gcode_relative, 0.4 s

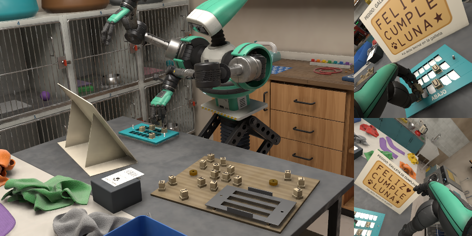R 479 -132 425, 0 0 -100, 100 0 0, 96, tips 15 -12 123, 21 106 124, 4 106 125, -13 107 122, -28 104 102. L 381 -27 73, 0 1 -100, -97 -25 0, 15, tips 14 -32 124, 24 -63 125, 6 -62 125, -10 -43 56, -22 -42 51. Base. Camera 1272 1498 667, -52 -80 -32, -83 56 -6

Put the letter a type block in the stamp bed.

T2 G91 G1 X-1.3 Y-0.9 Z-0.6 A-0.1 B0.2 C0.3 S0.3
